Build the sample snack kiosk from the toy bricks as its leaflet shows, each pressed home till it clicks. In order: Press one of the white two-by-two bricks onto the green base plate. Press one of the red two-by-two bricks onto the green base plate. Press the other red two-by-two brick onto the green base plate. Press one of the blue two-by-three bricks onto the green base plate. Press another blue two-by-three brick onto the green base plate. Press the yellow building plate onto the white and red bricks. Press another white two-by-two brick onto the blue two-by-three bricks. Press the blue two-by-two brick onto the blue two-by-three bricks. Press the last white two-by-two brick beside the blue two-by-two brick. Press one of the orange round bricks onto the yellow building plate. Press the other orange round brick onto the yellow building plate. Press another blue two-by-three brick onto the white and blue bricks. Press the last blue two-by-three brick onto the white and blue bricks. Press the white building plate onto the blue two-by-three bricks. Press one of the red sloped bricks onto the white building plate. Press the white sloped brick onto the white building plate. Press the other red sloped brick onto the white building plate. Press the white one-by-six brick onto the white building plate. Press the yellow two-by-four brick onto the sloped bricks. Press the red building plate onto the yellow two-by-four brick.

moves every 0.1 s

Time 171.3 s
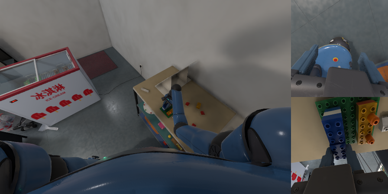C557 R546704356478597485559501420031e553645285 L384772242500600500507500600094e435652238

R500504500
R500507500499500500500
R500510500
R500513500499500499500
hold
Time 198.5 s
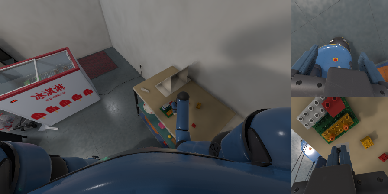C557 R562694340500600500600500510008e553651262 L384772242500600500507500600094e435652238

R491484516500531500500
R491486516500531500500
R491488517500531501500
R489490519500531501500
R489492521500531500500
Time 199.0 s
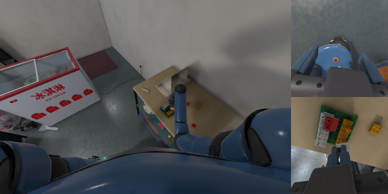C557 R557687350500600500588500453008e552649273 L384772242500600500507500600094e435652239

R489498520500529500500
R490504518500526500500
R493508513501520500500
R496510507501513500500
R498507502500506500500
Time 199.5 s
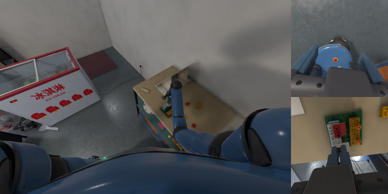C557 R553689357500600500562500422008e552647279 L384772241500600500507500600094e435652238

R499502500500502500500
hold
hold
R499491503
R496484508
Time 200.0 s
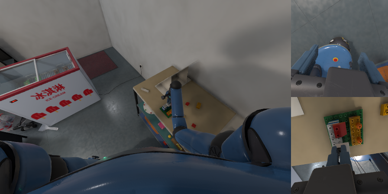C557 R552688358500600500559500419008e551647280 L384772242500600500507500600094e435652238

R491486518
R487496528
R484511536
R483525538
R487536532
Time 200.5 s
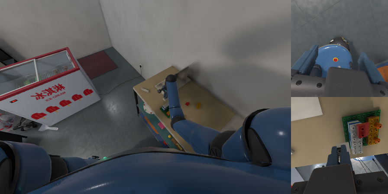C557 R545691374500600499559499419008e549640295 L384772242500600500507500600094e435652238

R491541522
R496536510
R500525502
R502513499
hold
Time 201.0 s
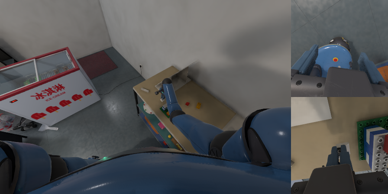C557 R543706380500600500559500419008e548636301 L384772242500600500507500600094e435652238

hold
R500500500
R500501500
R500506499
R500510499
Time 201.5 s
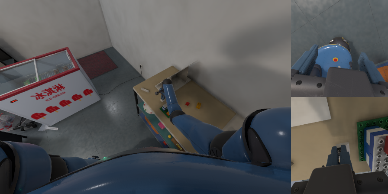C557 R543708380500600500559500419008e548636301 L384772242500600500507500600094e435652238

R500512500
R500512500
R500511500
R500509500
hold
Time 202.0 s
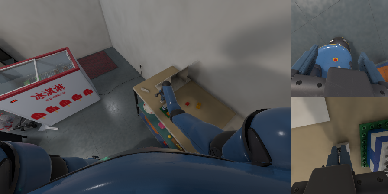C557 R543714380500600500559500419008e548635302 L384772242500600500507500600094e435652238

hold
R500500500500500500514
hold
hold
hold
hold
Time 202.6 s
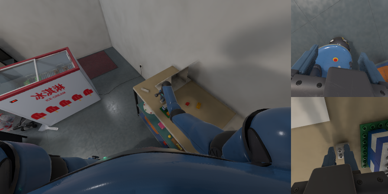C557 R543714380500600500559500419022e548635303 L384772242500600500507500600094e435652238

hold
hold
hold
R500493499500500500495
R498486498
R497485497
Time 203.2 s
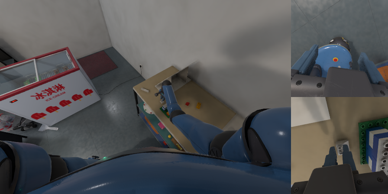C557 R543711379500600500559500419017e548636301 L384772242500600500507500600094e435652238

R496488496
hold
R499498499
hold
hold
R500506500500500500496
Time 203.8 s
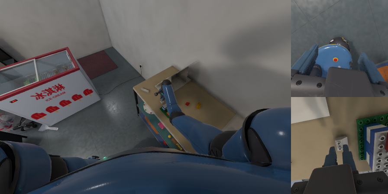C557 R542708378500600500559500419017e547637299 L384772242500600500507500600094e435652238

R499512501
R499511501
R500508500
R500507500
R500506500
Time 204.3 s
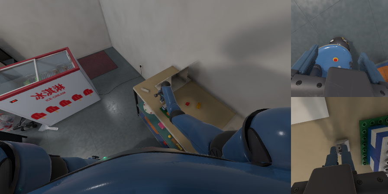C557 R541714379500600500559500419013e547636301 L384772242500600500507500600094e435652238

R500503500
hold
hold
R500500499500500500487
hold
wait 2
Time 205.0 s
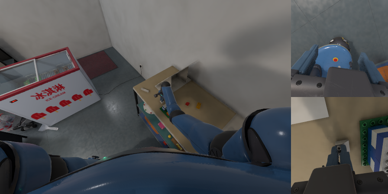C557 R541714378500600500559500419009e547636301 L384772242500600500507500600094e435652238

hold
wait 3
R500491500
R500481500
R499470501
R499463500
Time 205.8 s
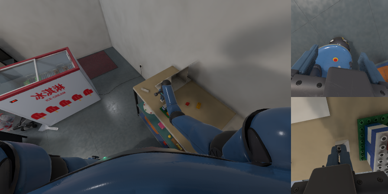C557 R541709378500600500559500419009e547637299 L384772241500600500507500600094e435651238

R503458492
R509457482
R515463472
R519472466
R520486466
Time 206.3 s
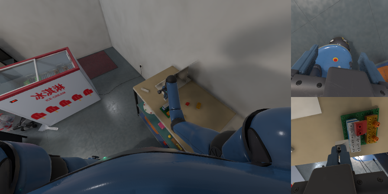C557 R547686368500600501559501419009e550643289 L384772242500600500507500600094e435652238

R517499470
R512510479
R507515489
R504511496
hold
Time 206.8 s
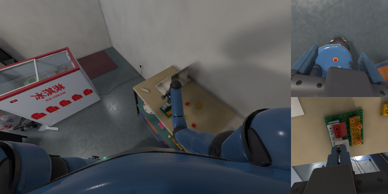C557 R552690358500600500559500419009e551647280 L384772242500600500507500600094e435652238

hold
hold
hold
R500503499
R500506499
R500508500
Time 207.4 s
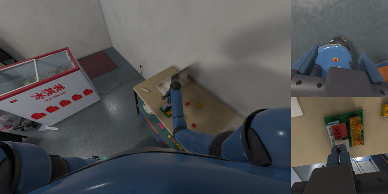C557 R553692358500600500559500419009e551647279 L384772242500600500507500600094e435652238

R500508500
R500508500
R501507501
R501505501
R501503501
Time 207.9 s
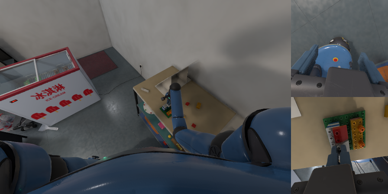C557 R553695358500600500559500419009e551647279 L384772242500600500507500600094e435652238

R501503500
R500503500
R500504500
R500507500499500500500
R500508500
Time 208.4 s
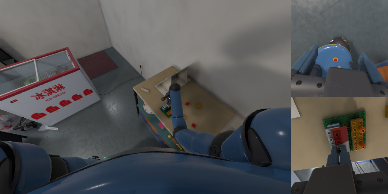C557 R553697359500600500559499419009e552647280 L384772242500600500507500600094e435652239

R500509500
R500510500
R500509500
R500506500
R500502499500500500500
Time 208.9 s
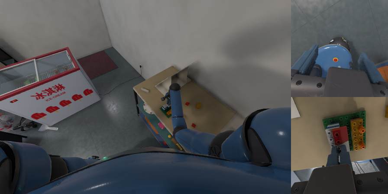C557 R553697359500600500559500419009e552647280 L384772242500600500507500600094e435652239

hold
hold
hold
R500500500
hold
hold
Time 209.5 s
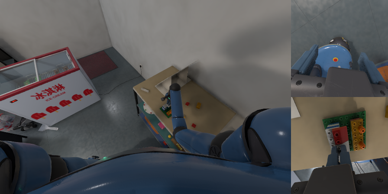C557 R553697359500600500559500419009e552647279 L384772242500600500507500600094e435652239

hold
R500500500500500500515
R500500500500500500514
hold
hold
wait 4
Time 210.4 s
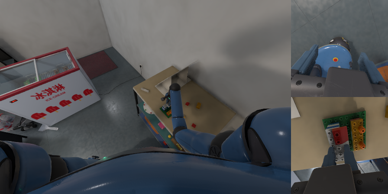C557 R553697358500600500559499419023e552647279 L384772242500600500507500600094e435652238

R500492500500500500495
R503484501500499500500
R511482502500498500500
R522485504500497500500
R534492506500496500500
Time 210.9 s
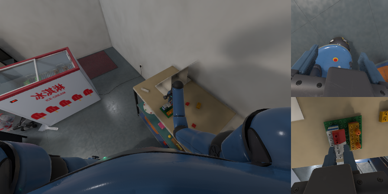C557 R558690359500600500561500421018e553646281 L384772242500600500507500600094e435652239

R543501508500496500500
R548506509500495500500
R548508508500495500500
R547510508500495500500
R547512508500495499500
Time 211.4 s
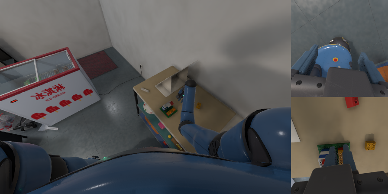C557 R583693364499600500568500427018e562643288 L384772242500600500507500600094e435652238

R546514508501495499500
R544516508501495500500
R541520508500495500500
R535523506500496499500
R522522504501497499500
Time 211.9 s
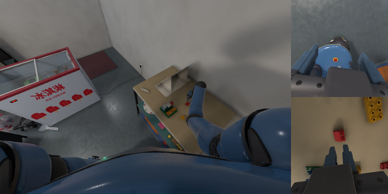C557 R606703368499600499575500434018e573636296 L384772242500600500507500600094e435652238

R509518502
R502510500
hold
hold
hold
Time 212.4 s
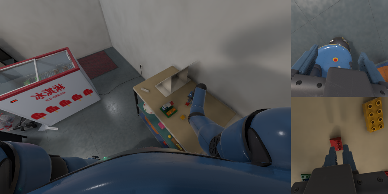C557 R609708368500600500576500435018e574635297 L384772242500600500507500600094e435652239

R500507501500499500496
R499512501
R499511501
R500508500
R500507500
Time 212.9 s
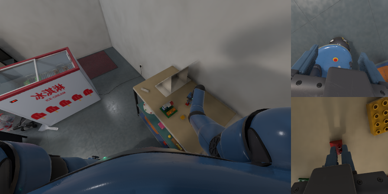C557 R608712369500600500576500435014e575634299 L384772242500600500507500600094e435652238

R500506499
R500503500
hold
hold
R500501500499499500486
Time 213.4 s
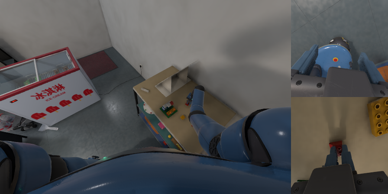C557 R608714369500600500576500435014e575634299 L384772242500600500507500600094e435652239

hold
R500501500500500500500
hold
hold
hold
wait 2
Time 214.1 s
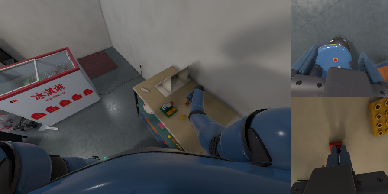C557 R608714369500600500577500436009e575633300 L384772242500600500507500600094e435652239

R500491500
R499482500500499500500
R498476500500494500500
R496475499499487500500
R490474498499478500500
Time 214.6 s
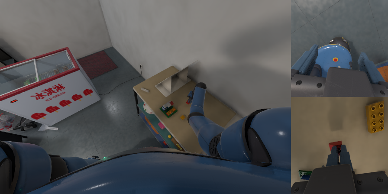C557 R607705369500600500583500444009e573635297 L384772242500600500507500600094e435652238

R483475496500471501500
R476479493500469501500
R472482493499468500500
R471485493499467500500
R472488493499467500500
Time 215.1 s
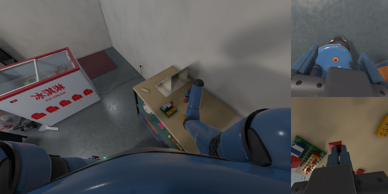C557 R595694366500600499600500499009e567640291 L384772242500600500507500600094e435652239

R473490493499468500500
R474490493500468501500
R475491493500467501500
R475492494500467500500
R475494494499468500500
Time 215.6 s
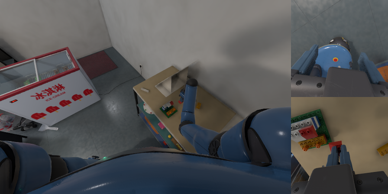C557 R582689362500600499585500552009e560644286 L384772242500600500507500600094e435652238

R476494494499468500500
R476495494500467500500
R475495494500467500500
R475495494500468500500
R474495494500468501500
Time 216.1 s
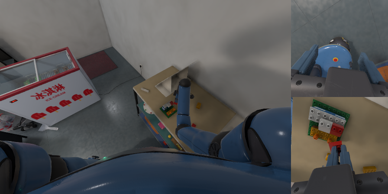C557 R567685359502600500533500594009e555646282 L384772242500600500507500600094e435652238

R473496493500468501500
R471497493500468500500
R471499493500467500500
R472501493499468501500
R477506493499470501500
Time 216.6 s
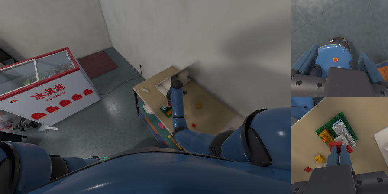C557 R551684355501600500472500596009e551647278 L384772242500600500507500600094e435652238

R483511495500472501500
R490512497500479501500
R496510498500486501500
R499506499500493501500
hold
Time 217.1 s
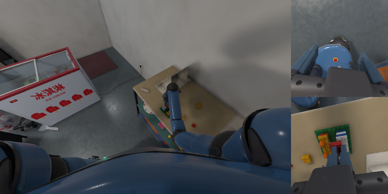C557 R546689353500600500441500581009e550648276 L384772242500600500507500600094e435652238

hold
hold
R499502500500500499500
R499506499
R500508499
R501509500
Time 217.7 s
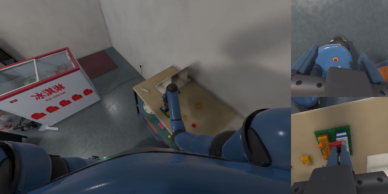C557 R546692353500600499441501581009e550648275 L384772242500600500507500600094e435652238

R501508501
R501507501
R501505501
R501503501
R500502500
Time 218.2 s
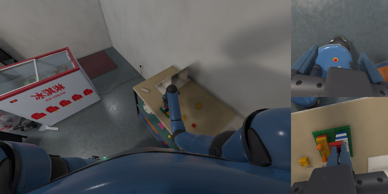C557 R546696354500600500441501581009e550648275 L384772242500600500507500600094e435652238

R500502500
R500504500
R500506500
R500508500499500500500
R500509500
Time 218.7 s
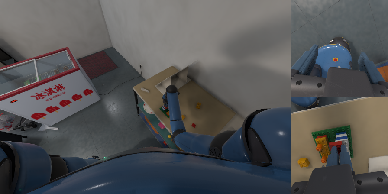C557 R546697354500600500441501581009e550648276 L384772242500600500507500600094e435652239

hold
hold
R500505500
R500502500500500500500
R500501500
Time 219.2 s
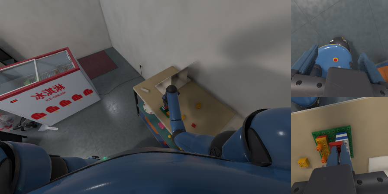C557 R546697354501600499441501581009e550648275 L384772242500600500507500600094e435652239

hold
hold
R500500500
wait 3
R500500500500500500515
R500500500500500500514
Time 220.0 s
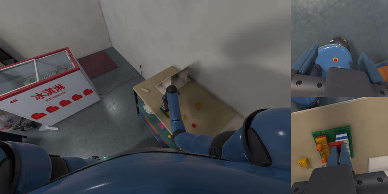C557 R546697354501600499441501581009e550648275 L384772242500600500507500600094e435652239

hold
hold
R500500500
hold
hold
hold
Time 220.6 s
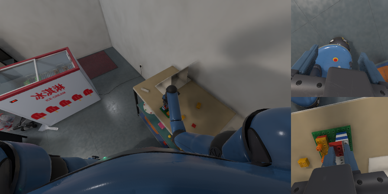C557 R546697354501600499441501581023e550648275 L384772242500600500507500600094e435652238

R499498500500505500540
R497496500500510500540
R495494501500517500540
R494493501500524500540
R493492501500529500540
